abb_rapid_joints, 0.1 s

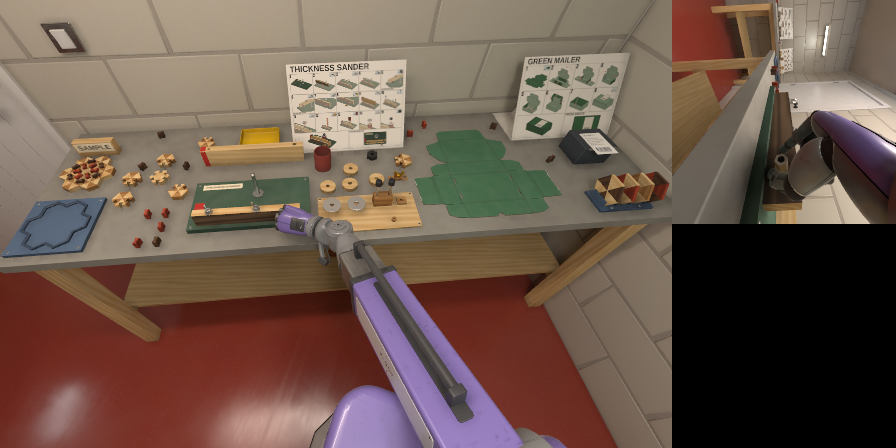R joints -40 72 69 87 -34 -147, 519 532 43, 61 51 -61, -40 86 33, 9, tips 16 27 122, 15 68 123, 7 33 78, -8 29 71, -17 31 63. Torso joints 649. Base. Camera 26 197 780, 57 20 -80, 33 -94 0
MoveAbsJ [-39.6,72.1,68.6,86.6,-34.1,-146.7], vmax, fine, tool0;
g_MoveTo 8.9;
Set_thumb [16.0,26.8,122.2];
Set_index [15.3,68.3,123.0];
Set_middle [7.1,33.2,77.9];
Set_ring [-7.8,29.4,71.3];
Set_little [-17.4,30.6,63.3];
Set_torso [648.7];
Set_base [0.0,0.0,0.0];

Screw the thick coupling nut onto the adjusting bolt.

MoveAbsJ [-44.1,77.2,67.1,46.4,-29.2,-120.0], vmax, fine, tool0;
g_MoveTo 10.6;
Set_thumb [15.3,25.7,122.2];
Set_index [15.2,69.2,123.4];
Set_middle [6.1,34.2,80.9];
Set_ring [-8.8,30.4,74.3];
Set_little [-17.4,31.6,68.3];
Set_base [-0.1,0.0,0.0];
